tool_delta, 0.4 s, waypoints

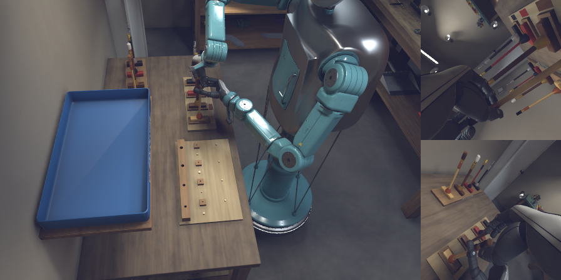R -9 847 1008, 0 100 0, -37 0 93, 32, tips 14 24 124, 24 69 125, 7 72 125. L -12 900 1024, -99 0 16, -16 11 -98, 1, tips 12 -23 126, 20 -38 112, 5 -41 109. Base. Camera 1104, 3 77 63, 100 -4 0

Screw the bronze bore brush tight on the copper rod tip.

R500499471500500500499t501500500i499500500m500497500 L500500499500500500499t504479496i500508494m502507495 B500500500
